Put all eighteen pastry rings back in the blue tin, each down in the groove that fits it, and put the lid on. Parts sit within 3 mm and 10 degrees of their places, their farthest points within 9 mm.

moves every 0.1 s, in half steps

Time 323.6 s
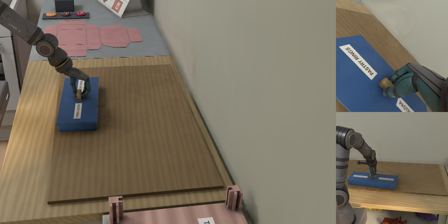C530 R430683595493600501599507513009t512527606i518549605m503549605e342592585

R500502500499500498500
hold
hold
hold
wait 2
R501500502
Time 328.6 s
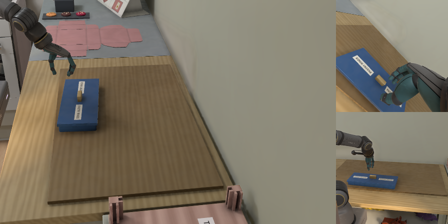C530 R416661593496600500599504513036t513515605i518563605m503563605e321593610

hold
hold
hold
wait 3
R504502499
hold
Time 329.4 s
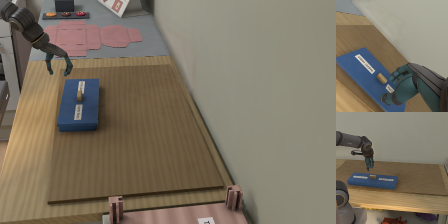C530 R414661592495600500599505513036t513515605i518563605m503563605e319593611

hold
hold
hold
hold
hold
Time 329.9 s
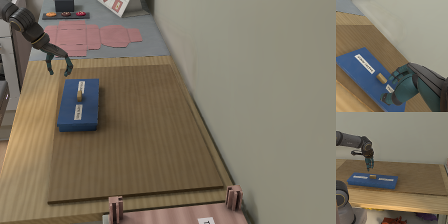C530 R414661592495600500599505513036t513515605i518563605m503563605e320593611

hold
hold
hold
hold
hold
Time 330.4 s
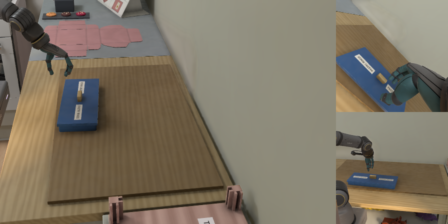C530 R414661592495600500599505513036t513515605i518563605m503563605e320593611

done
